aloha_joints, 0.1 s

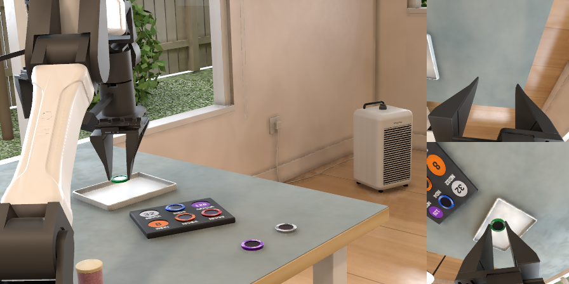R joints 44 52 45 79 90 1, 384 12 52, 5 4 -100, -68 73 0, 29. L joints 0 23 79 77 89 0, 395 296 111, 2 -1 -100, 2 100 -1, 75. Camera -215 -901 375, 64 73 -25, 74 -67 -5
[0.009, 0.400, 1.381, 1.343, 1.561, -0.007, 1.00, 0.766, 0.901, 0.790, 1.385, 1.577, 0.018, 0.39]

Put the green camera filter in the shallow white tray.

[0.009, 0.400, 1.381, 1.343, 1.561, -0.007, 1.00, 0.791, 1.012, 0.628, 1.445, 1.576, -0.011, 0.35]
